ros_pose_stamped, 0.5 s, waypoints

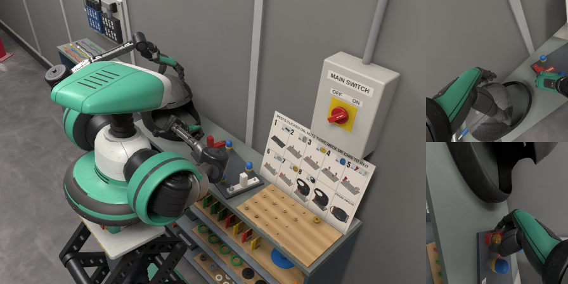R 478 225 44, 27 -34 -90, 78 63 0, 19, tips 14 22 125, 15 68 126, 6 43 74, -10 40 66, -21 39 59. L 464 379 310, -1 1 -100, -99 16 1, 96, tips 15 12 123, 21 -106 124, 4 -106 125, -13 -107 122, -28 -104 102. Base. Camera -300 -809 1095, 50 60 -62, 76 -65 0
right_pose: {position: {x: 0.4784, y: 0.2255, z: 0.0442}, orientation: {x: 0.421, y: 0.879, z: -0.098, w: 0.202}}
right_gripper: {position: 0.0186}
right_thumb: {thumb_x: 0.0139, thumb_y: 0.0222, thumb_z: 0.1250}
right_index: {index_x: 0.0155, index_y: 0.0681, index_z: 0.1257}
right_middle: {middle_x: 0.0061, middle_y: 0.0434, middle_z: 0.0742}
right_ring: {ring_x: -0.0096, ring_y: 0.0400, ring_z: 0.0664}
right_little: {little_x: -0.0213, little_y: 0.0395, little_z: 0.0595}
left_pose: {position: {x: 0.4639, y: 0.3791, z: 0.3102}, orientation: {x: 0.647, y: -0.762, z: -0.005, w: 0.001}}
left_gripper: {position: 0.0960}
left_thumb: {thumb_x: 0.0151, thumb_y: 0.0120, thumb_z: 0.1231}
left_index: {index_x: 0.0211, index_y: -0.1057, index_z: 0.1242}
left_middle: {middle_x: 0.0040, middle_y: -0.1062, middle_z: 0.1253}
left_ring: {ring_x: -0.0125, ring_y: -0.1069, ring_z: 0.1216}
left_little: {little_x: -0.0281, little_y: -0.1044, little_z: 0.1022}
base: {forward: 0.0000, left: 0.0000, turn_left: 0.000}

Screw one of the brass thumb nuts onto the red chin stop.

right_pose: {position: {x: 0.4945, y: 0.2102, z: 0.0447}, orientation: {x: 0.421, y: 0.879, z: -0.098, w: 0.201}}
right_gripper: {position: 0.0145}
right_thumb: {thumb_x: 0.0153, thumb_y: 0.0259, thumb_z: 0.1243}
right_index: {index_x: 0.0152, index_y: 0.0674, index_z: 0.1255}
right_middle: {middle_x: 0.0061, middle_y: 0.0435, middle_z: 0.0743}
right_ring: {ring_x: -0.0097, ring_y: 0.0401, ring_z: 0.0660}
right_little: {little_x: -0.0207, little_y: 0.0394, little_z: 0.0586}
left_pose: {position: {x: 0.4642, y: 0.3788, z: 0.3109}, orientation: {x: 0.647, y: -0.762, z: -0.005, w: 0.001}}
base: {forward: 0.0000, left: 0.0002, turn_left: 0.001}
